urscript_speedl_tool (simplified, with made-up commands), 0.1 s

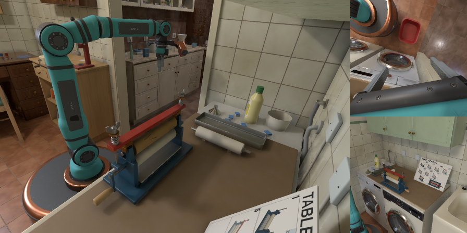R -72 305 1168, 0 100 0, 8 0 100, 110. Base. Camera 510, 3 49 87, 100 -7 0

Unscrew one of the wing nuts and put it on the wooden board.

speedl(in_tool([0.013, -0.207, -0.115, -0.01, 0.00, -0.23]), a=5)
rq_move(0)
set_base([0.000, 0.000, 0.00])
